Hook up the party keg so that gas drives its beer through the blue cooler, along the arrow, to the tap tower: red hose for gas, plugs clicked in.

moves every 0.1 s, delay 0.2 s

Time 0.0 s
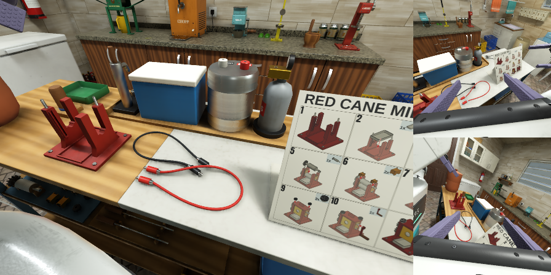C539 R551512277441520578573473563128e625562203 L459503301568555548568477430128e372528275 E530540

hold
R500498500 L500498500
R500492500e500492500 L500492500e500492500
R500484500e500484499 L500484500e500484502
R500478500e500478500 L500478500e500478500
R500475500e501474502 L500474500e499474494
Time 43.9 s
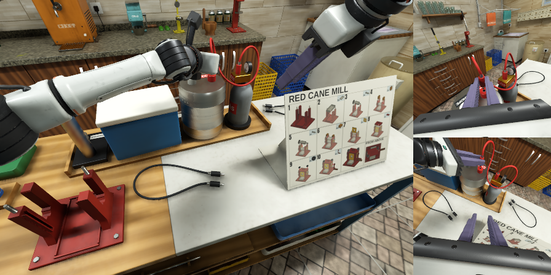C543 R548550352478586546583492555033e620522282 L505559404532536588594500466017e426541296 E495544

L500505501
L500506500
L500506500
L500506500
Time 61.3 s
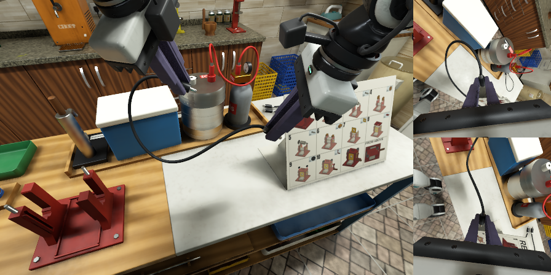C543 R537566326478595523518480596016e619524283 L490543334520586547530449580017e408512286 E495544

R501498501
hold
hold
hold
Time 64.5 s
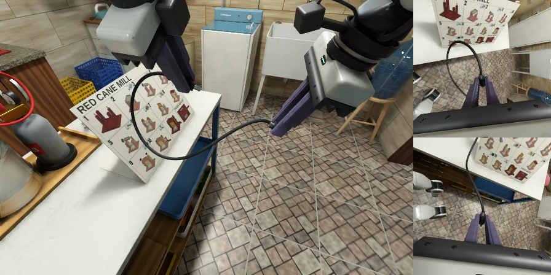C543 R539564326477594523519481596017e620524282 L491543334519587546531450581017e410511286 E495544

B500500435
B500500440
B500500446
L499499500 B500500452
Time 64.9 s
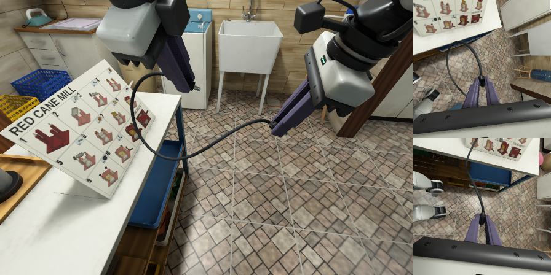C543 R538564326477594523519481596017e620523282 L491543334519587546531450581017e410511286 E495544

B500500458
B500500464
B500500471
R499500501 B500500479
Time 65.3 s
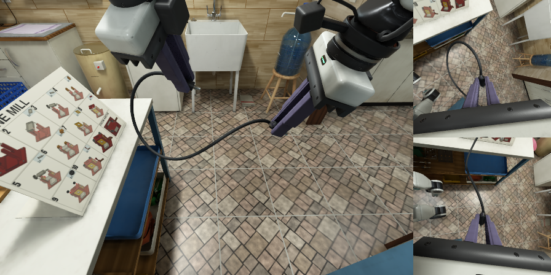C543 R538564326477594523519481596017e620523282 L491542334519587546531450581017e410511286 E495544

L499500500 B500500487
R499500500 B500500494
B503500498
B509500498
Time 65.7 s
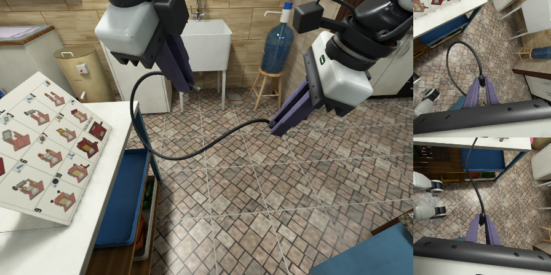C543 R538564326477595523519481596017e620523282 L491542334519587546531450581017e409511286 E495544

B517500495
L499501501499499500500 B525500493
B533500491
B539499489
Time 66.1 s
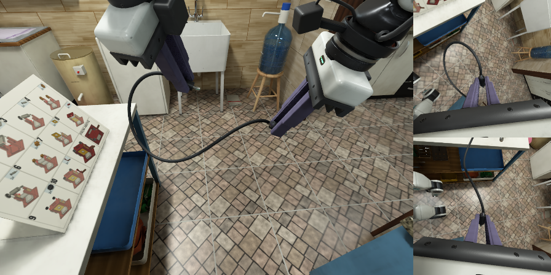C543 R538564326477594523519481596017e620523283 L490542334519587546531450581017e409511286 E495544

B545499486
B551499485
B556500484
L500501501 B560499483
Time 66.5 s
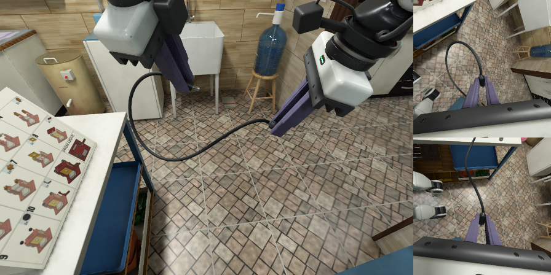C543 R538564326477594523519481596017e620523283 L490542334519587546530450581017e409511287 E495544

B564499481
B567499481
L501500501 B568499480
B569498480
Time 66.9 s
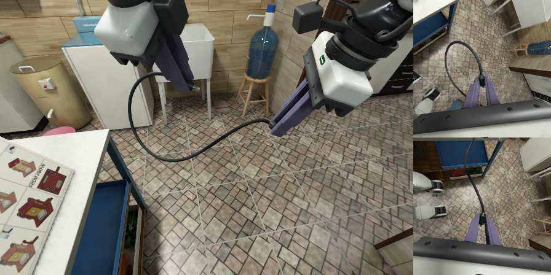C543 R538564326477595523519481596017e620523283 L490542334519587546531450581017e410511286 E495544

B570498480
B569499480
B568499480
B565499481
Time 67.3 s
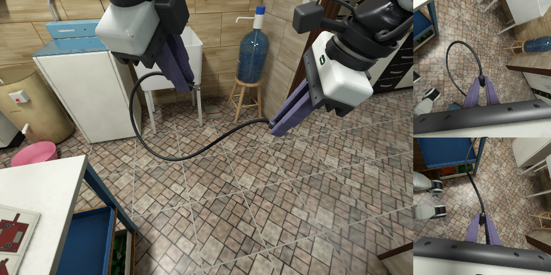C543 R538564326477595523519481596017e620523282 L491542334519587546531450581017e410511286 E495544

B562499482
B558499483
L499500499 B554499485
B548499486
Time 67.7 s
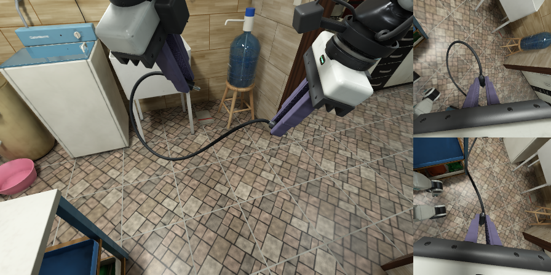C543 R538564326477595523519481596017e620523282 L491542334519587546531451581017e410511286 E495544

B542500488
B535500490
B529500492
B522500493
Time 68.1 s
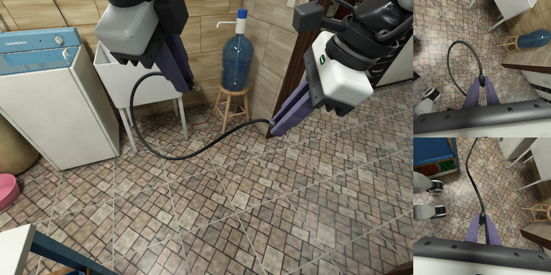C543 R538564326477595523519481596017e620523282 L490543334519587546530451581017e410511286 E495544

B514500495
L500499499
B502500502
B505500505
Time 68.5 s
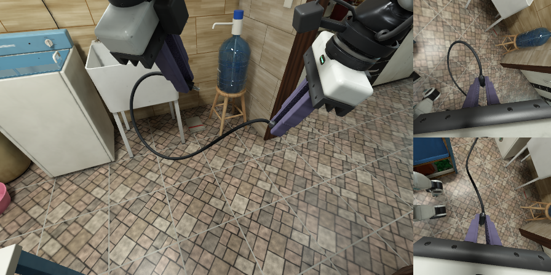C543 R538564326477595523519481596017e620523282 L490543334519587546530451581017e410511286 E495544

B510500508
B515500511
B519500515
B523500519
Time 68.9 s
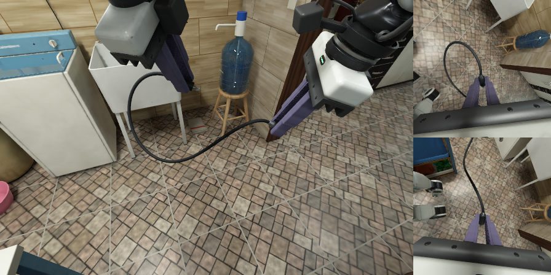C543 R538564326477595523519481596017e620523282 L490542334519587546531450581017e410511286 E495544

B527501522
R499500501 B532501525
B536501528
B539501532
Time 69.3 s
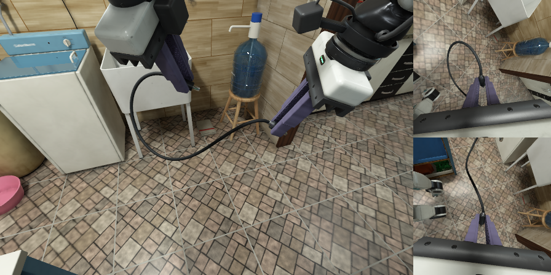C543 R538564326477595523519481596017e620523283 L490542334519587546530450581017e410511286 E495544

B542501535
L499500500 B546501537
B549502540
B552502543
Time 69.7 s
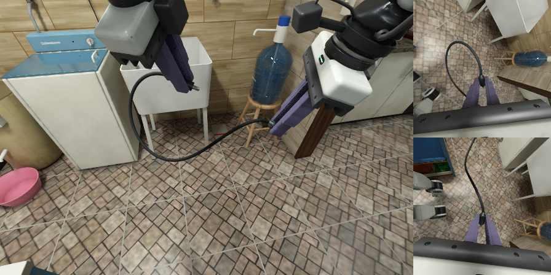C543 R538564326477595523519481596017e619523283 L490542334519587546530450581017e409511286 E495544

R499500500 B556503545
B559503548
B561503550
B563503552
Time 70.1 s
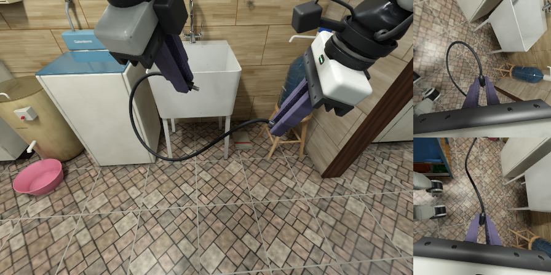C543 R538564326477595523519481596017e619523283 L490542334519587546530450581017e409511286 E495544

B565503553
L499500500 B567503555
B569503556
B571504558
